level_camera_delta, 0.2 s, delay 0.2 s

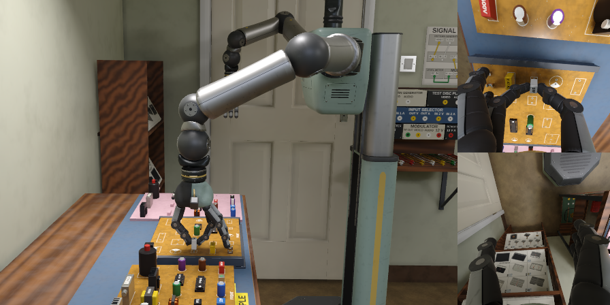R 12 214 1994, 0 100 0, 0 0 -100, 126, tips 0 -75 145, 23 74 147, 0 74 147, -23 74 147. L -78 419 1045, 0 100 0, -100 0 -1, 7, tips 0 13 144, 23 -79 144, 0 -11 146, -23 -79 144. Base. Camera 1237, 0 19 98, 100 -1 0

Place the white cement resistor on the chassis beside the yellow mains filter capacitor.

R500500500 L500505500500500500493t500491496i500500500m500514494r500500500 B500500500
